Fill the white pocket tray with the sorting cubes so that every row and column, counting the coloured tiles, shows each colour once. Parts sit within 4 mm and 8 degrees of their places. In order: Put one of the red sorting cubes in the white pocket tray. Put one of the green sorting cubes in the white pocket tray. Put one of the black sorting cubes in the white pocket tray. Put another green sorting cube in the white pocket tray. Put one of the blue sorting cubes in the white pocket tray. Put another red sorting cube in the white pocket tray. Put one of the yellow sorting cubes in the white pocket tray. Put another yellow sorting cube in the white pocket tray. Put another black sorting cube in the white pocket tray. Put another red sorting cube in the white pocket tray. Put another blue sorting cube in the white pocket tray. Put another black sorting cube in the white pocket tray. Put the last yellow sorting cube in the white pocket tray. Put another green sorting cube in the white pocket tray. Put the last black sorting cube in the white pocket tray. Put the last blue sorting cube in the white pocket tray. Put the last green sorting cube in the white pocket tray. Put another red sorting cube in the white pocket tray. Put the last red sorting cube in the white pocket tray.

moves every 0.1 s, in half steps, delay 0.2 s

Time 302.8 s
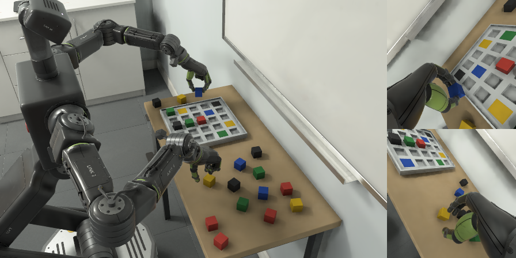C538 R504711459499600501572500569037t515521624i523573626m506573625r490540566l479539560e451654374 L500708584500600500400500497025t515472624i523433625m506432625r490457556l478458550e407656618

R510500407500534500500 L484504470499480502500e512492496
R511502409498534499500 L483506472499478502500
R510504418498534499500 L486510475500478500500
R508508428498534499500 L489512480500480500500
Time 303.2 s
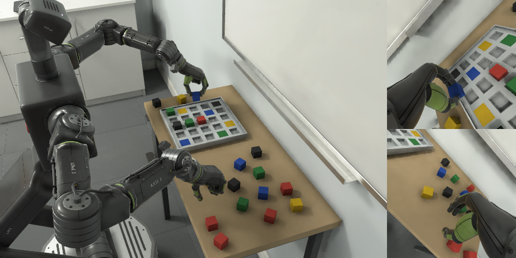C538 R506712438499600501588500548037t515521624i523573626m506573625r490540566l479539560e437646369 L497709578500600500402500481025t515472624i523433625m506432625r490457556l478458550e409655617

R507514447500528500500 L492512488500484500500
R504516465500518500500 L494510493500488500500
R500508483498508499500 L497506497
hold
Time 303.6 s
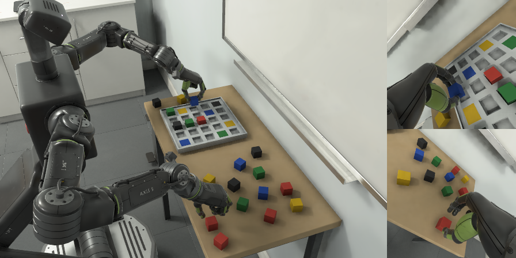C538 R508715426499600501596500529037t515521624i523573626m506573625r490540566l479539560e432643369 L496712575500600500405500469025t515472624i523433625m506432625r490457556l478458550e412657615

hold
R499498502500500500500
hold
hold
R497498503 L498498504
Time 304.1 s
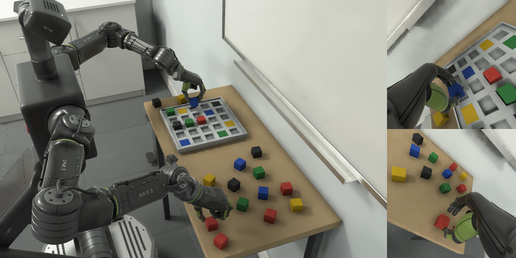C538 R508715425499600500596500528037t515521624i523573626m506573625r490540566l479539560e431643369 L495712574500600500405500468025t515472624i523433625m506432625r490457556l478458550e412657615

R498496506 L498500504
L497500503
hold
hold
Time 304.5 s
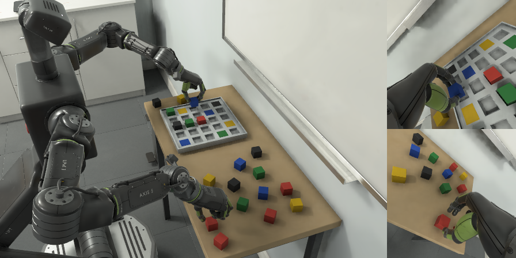C538 R508715426499600500596501528037t515521624i523573626m506573625r490540566l479539560e432643369 L495712575500600500405500468025t515472624i523433625m506432625r490457556l478458550e412657615

R497498501 Lt503481494
R497502501t500498500i501502500m500502500 L497508503
R497508503 L497524503498498499500
R497518503t500498500 L497532503
R497526503 L499528502
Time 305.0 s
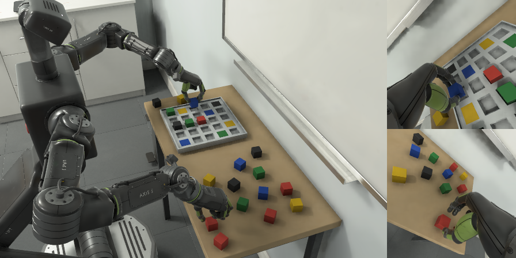C538 R508716426500600500596500528040t515520624i524574626m506574625r490540566l479539560e432643369 L495715575500600500405500468025t516472624i523433625m506433625r490457556l478458550e412659615

R497524501 L499520502
hold
hold
hold
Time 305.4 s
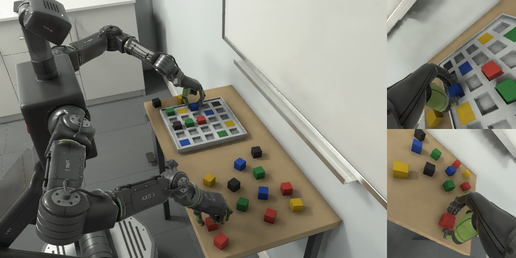C538 R508721426499600500596501528041t515519624i524575626m506575625r490540566l479539560e434644369 L495719575500600499405500468025t516472624i523433625m506433625r490457556l478458550e412661615

hold
hold
Lt501481494
R500496500
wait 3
